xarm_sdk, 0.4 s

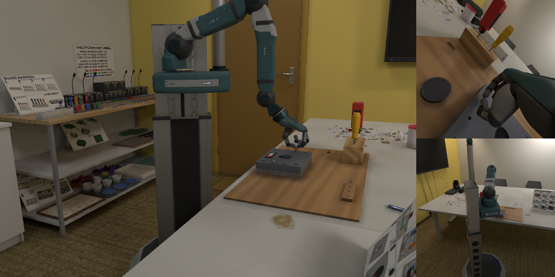R 208 454 63, 2 4 -100, 33 94 4, 0, tips 17 35 106, 19 54 108, 7 44 67. Base. Camera 1514 38 416, -97 5 -22, 5 100 -1
arm.set_servo_cartesian([208.1, 453.9, 62.8, 177.5, 0.4, 160.7])
arm.set_gripper_position(0)
arm.move_thumb(17.3, 34.8, 106.3)
arm.move_index(19.2, 53.6, 108.4)
arm.move_middle(6.8, 44.1, 66.9)
base.move(0.0, 0.0, 0.0)

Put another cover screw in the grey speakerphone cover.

arm.set_servo_cartesian([207.0, 452.1, 62.6, 177.5, 0.5, 160.6])
arm.move_thumb(17.6, 37.8, 105.0)
arm.move_index(19.7, 50.0, 106.5)
arm.move_middle(6.7, 44.3, 67.0)
